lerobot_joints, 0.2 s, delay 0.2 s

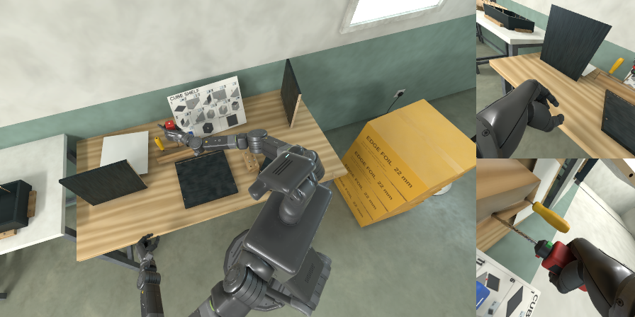R joints 56 23 -67 56 -42 -32 17, 754 -244 974, 78 -63 -5, 63 78 -2, 0, tips 15 34 120, 20 51 122, 5 44 119, -12 48 121, -28 102 104. L joints 39 64 -74 92 14 4 117, 486 248 855, 17 -80 -58, -98 -21 0, 9, tips 15 -30 125, 15 -63 126, 7 -44 74, -10 -40 66, -21 -39 60. Torso joints 357. Base. Camera -9 274 2033, 28 -43 -86, -85 -52 -2
{"right_j1.pos": 56.0, "right_j2.pos": 23.3, "right_j3.pos": -67.1, "right_j4.pos": 56.3, "right_j5.pos": -42.3, "right_j6.pos": -32.1, "right_j7.pos": 16.9, "right_grip.pos": 0, "right_thumb_x.pos": 15.1, "right_thumb_y.pos": 34.4, "right_thumb_z.pos": 120.5, "right_index_x.pos": 20.4, "right_index_y.pos": 51.3, "right_index_z.pos": 122.1, "right_middle_x.pos": 5.0, "right_middle_y.pos": 43.6, "right_middle_z.pos": 119.4, "right_ring_x.pos": -12.2, "right_ring_y.pos": 48.4, "right_ring_z.pos": 120.8, "right_little_x.pos": -28.0, "right_little_y.pos": 101.9, "right_little_z.pos": 103.7, "left_j1.pos": 38.6, "left_j2.pos": 63.8, "left_j3.pos": -74.2, "left_j4.pos": 91.8, "left_j5.pos": 13.8, "left_j6.pos": 3.9, "left_j7.pos": 116.6, "left_grip.pos": 9, "left_thumb_x.pos": 15.1, "left_thumb_y.pos": -30.1, "left_thumb_z.pos": 124.6, "left_index_x.pos": 15.1, "left_index_y.pos": -63.5, "left_index_z.pos": 125.6, "left_middle_x.pos": 6.5, "left_middle_y.pos": -44.1, "left_middle_z.pos": 73.7, "left_ring_x.pos": -9.6, "left_ring_y.pos": -39.9, "left_ring_z.pos": 65.9, "left_little_x.pos": -21.3, "left_little_y.pos": -39.1, "left_little_z.pos": 59.8, "t1.pos": 357.2, "forward.pos": 0.0, "left.pos": 0.0, "turn_left.pos": 0.0}

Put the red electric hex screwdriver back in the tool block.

{"right_j1.pos": 54.7, "right_j2.pos": 20.9, "right_j3.pos": -66.4, "right_j4.pos": 51.1, "right_j5.pos": -48.9, "right_j6.pos": -30.3, "right_j7.pos": 22.8, "right_grip.pos": 0, "right_thumb_x.pos": 18.9, "right_thumb_y.pos": 65.7, "right_thumb_z.pos": 106.9, "right_index_x.pos": 19.3, "right_index_y.pos": 27.9, "right_index_z.pos": 109.7, "right_middle_x.pos": 5.0, "right_middle_y.pos": 43.3, "right_middle_z.pos": 119.3, "right_ring_x.pos": -11.7, "right_ring_y.pos": 45.7, "right_ring_z.pos": 119.7, "right_little_x.pos": -28.2, "right_little_y.pos": 103.6, "right_little_z.pos": 103.4, "left_j1.pos": 39.1, "left_j2.pos": 63.6, "left_j3.pos": -74.7, "left_j4.pos": 91.4, "left_j5.pos": 13.8, "left_j6.pos": 4.0, "left_j7.pos": 116.8, "left_grip.pos": 9, "left_thumb_x.pos": 15.0, "left_thumb_y.pos": -30.1, "left_thumb_z.pos": 124.6, "left_index_x.pos": 15.0, "left_index_y.pos": -63.3, "left_index_z.pos": 125.6, "left_middle_x.pos": 6.5, "left_middle_y.pos": -44.1, "left_middle_z.pos": 73.3, "left_ring_x.pos": -9.7, "left_ring_y.pos": -39.8, "left_ring_z.pos": 65.9, "left_little_x.pos": -20.8, "left_little_y.pos": -39.0, "left_little_z.pos": 59.6, "t1.pos": 357.2, "forward.pos": 0.0, "left.pos": 0.1, "turn_left.pos": 0.0}
